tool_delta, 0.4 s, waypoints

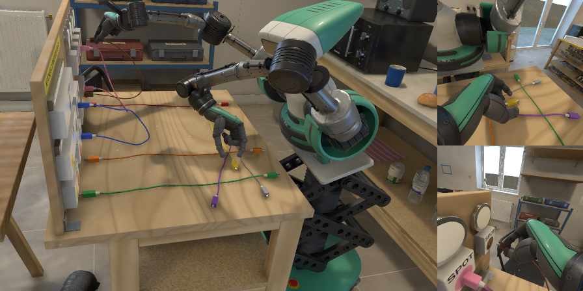R -369 354 1266, -61 78 13, -25 -34 91, 1, tips 15 36 124, 16 58 125, 7 45 63, -10 43 56, -22 42 51. L 81 528 886, 11 74 -66, -99 0 -17, 18, tips 16 -24 125, 15 -70 125, 6 -43 74, -10 -40 66, -21 -39 60. Base. Camera 569, 4 50 87, 100 -9 0

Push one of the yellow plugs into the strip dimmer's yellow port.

R512497505496492504499t502518493i503483493r500499500l501499500 L500500500t500500500i500500500m500501499r500500500l500500500 B500500500
